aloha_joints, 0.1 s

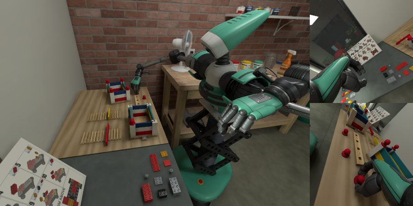R joints 104 77 -117 64 145 -64 -93, 490 -503 781, 2 4 -100, 50 86 4, 30, tips 15 24 124, 24 69 125, 7 70 125, -10 40 66, -21 39 59. L joints 109 128 -59 132 106 -69 8, 335 435 1110, 26 1 -97, -97 1 -26, 17, tips 15 -31 124, 24 -62 126, 6 -63 126, -10 -40 66, -21 -39 60. Torso joints 188. Base. Camera 619 693 1385, -21 -83 -52, -97 22 3
[1.905, 2.227, -1.021, 2.301, 1.843, -1.211, 0.140, 0.17, 0.015, -0.031, 0.124, 0.024, -0.062, 0.126, 0.006, -0.063, 0.126, -0.010, -0.040, 0.066, -0.021, -0.039, 0.060, 1.808, 1.337, -2.050, 1.115, 2.535, -1.112, -1.630, 0.31, 0.015, 0.024, 0.124, 0.024, 0.069, 0.125, 0.007, 0.070, 0.125, -0.010, 0.040, 0.066, -0.021, 0.039, 0.059, 0.188, 0.000, 0.000, 0.000]

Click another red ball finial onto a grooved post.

[1.904, 2.227, -1.021, 2.301, 1.843, -1.211, 0.141, 0.18, 0.015, -0.031, 0.124, 0.024, -0.062, 0.126, 0.006, -0.063, 0.126, -0.010, -0.040, 0.066, -0.021, -0.039, 0.060, 1.805, 1.336, -2.049, 1.113, 2.536, -1.110, -1.632, 0.25, 0.015, 0.028, 0.124, 0.024, 0.064, 0.125, 0.007, 0.066, 0.125, -0.010, 0.040, 0.066, -0.021, 0.039, 0.059, 0.188, 0.000, 0.000, 0.000]
